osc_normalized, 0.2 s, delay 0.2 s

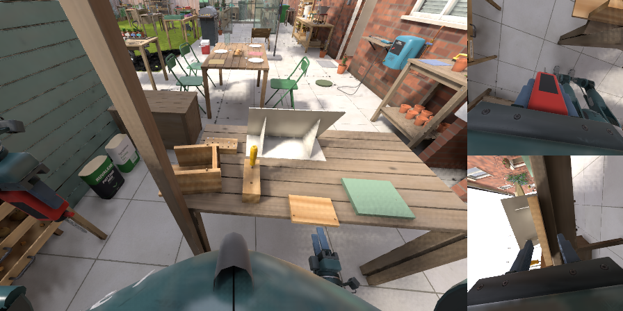R 351 -304 2, 99 -11 -1, -2 -1 -100, 49. L 296 397 321, -1 -1 -100, 1 -100 1, 42. Base. Head 0 44. Camera 112 0 634, 72 0 -70, 0 -100 0

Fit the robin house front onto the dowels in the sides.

[0.097, -0.009, 0.016, -0.002, -0.001, -0.014, 0.45, 0.000, 0.000, 0.000, 0.000, 0.000, 0.000, 0.42, 0.000, 0.000, 0.000, 0.000, 0.000]
